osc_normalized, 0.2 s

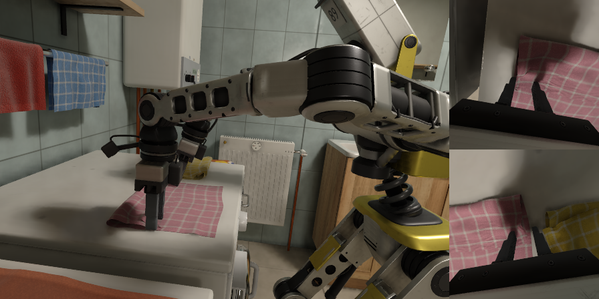R 549 -51 866, 29 -3 -96, -7 -100 1, 34. L 569 182 864, 2 0 -100, -11 -99 -1, 34. Base. Camera 488 687 1120, -8 -97 -22, -99 7 8

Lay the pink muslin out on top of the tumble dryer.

[0.001, 0.000, 0.009, 0.000, 0.000, 0.000, 0.38, 0.001, 0.001, 0.009, 0.000, 0.000, 0.000, 0.39, 0.000, 0.000, 0.000]
